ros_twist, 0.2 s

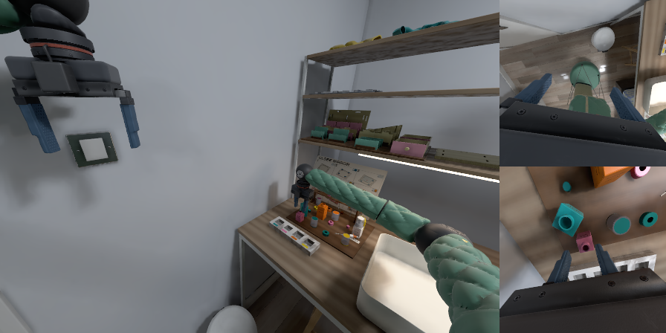R 825 -510 92, 0 0 -100, -93 -36 0, 46. L 498 152 563, 0 0 -100, 0 -100 0, 110. Base. Camera 151 -28 627, 90 -26 -35, -27 -96 0

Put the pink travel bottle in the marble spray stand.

right_twist: {linear: {x: 0.002, y: 0.004, z: -0.012}, angular: {x: 0.00, y: 0.00, z: 0.00}}
right_gripper: {position: 0.046}
left_twist: {linear: {x: 0.001, y: 0.002, z: 0.000}, angular: {x: 0.00, y: 0.00, z: 0.00}}
left_gripper: {position: 0.110}
cmd_vel: {linear: {x: 0.000, y: 0.000}, angular: {z: 0.00}}
